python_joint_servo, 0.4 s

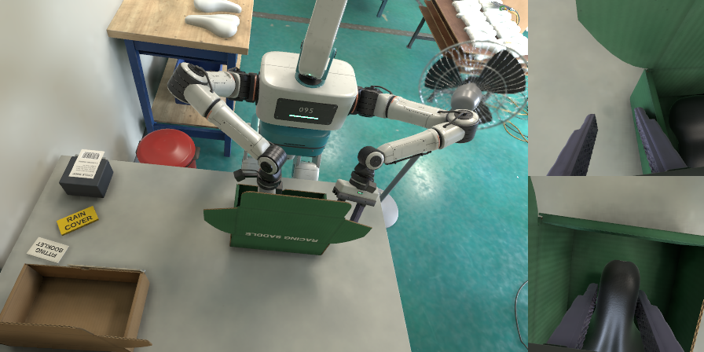R joints 130 26 -124 102 -62 69 153, 461 -121 875, 9 0 -100, -100 2 -9, 49. L joints 122 47 -118 127 -110 58 90, 496 137 873, 57 -18 -80, -2 -98 20, 51. Torso joints 216. Base. Camera 952 -206 1781, -58 8 -81, -3 99 12
right.servo_j([2.266, 0.450, -2.162, 1.779, -1.076, 1.211, 2.666])
right.gripper.move(0.049)
left.servo_j([2.131, 0.820, -2.053, 2.221, -1.925, 1.007, 1.578])
left.gripper.move(0.051)
torso.move(0.216)
base.move(0.000, 0.000, 0.000)

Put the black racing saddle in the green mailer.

right.servo_j([2.209, 0.356, -2.177, 1.749, -1.070, 1.157, 2.709])
right.gripper.move(0.040)
left.servo_j([2.131, 0.821, -2.053, 2.221, -1.925, 1.006, 1.577])
